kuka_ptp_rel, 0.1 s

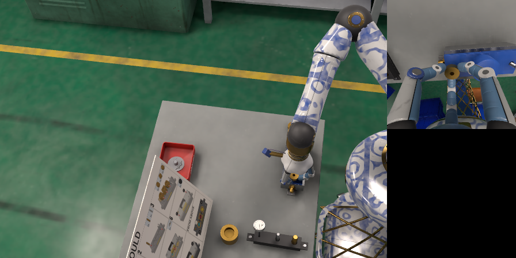R joints 51 64 73 135 -82 60 -159, 378 48 72, 0 0 -100, -56 -83 1, 25, tips 0 -21 146, 20 11 146, -16 9 146. Torso joints 583. Base. Camera 417 793 1558, 17 -50 -85, -98 -19 -9

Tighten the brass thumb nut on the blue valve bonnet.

PTP_REL {A1 -0.31, A2 -0.97, A3 -0.43, A4 -0.14, A5 0.81, A6 -0.93, A7 10.80}
GRIP(9.5)
SET_middle({middle_x 1.2, middle_y -0.9, middle_z -0.8})
SET_torso({t1 -1.3})
